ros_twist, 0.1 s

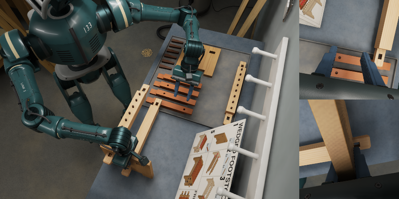R 580 -33 960, 1 -1 -100, 62 -79 1, 18. L 462 285 994, 27 -37 -89, -79 -61 1, 45. Base. Camera 888 -50 1863, -47 20 -86, 50 87 -7

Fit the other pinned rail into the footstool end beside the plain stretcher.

right_twist: {linear: {x: 0.000, y: 0.000, z: 0.000}, angular: {x: 0.00, y: 0.00, z: 0.00}}
right_gripper: {position: 0.000}
left_twist: {linear: {x: 0.026, y: 0.224, z: -0.048}, angular: {x: 0.01, y: 0.05, z: -0.01}}
left_gripper: {position: 0.045}
cmd_vel: {linear: {x: 0.000, y: 0.000}, angular: {z: 0.00}}
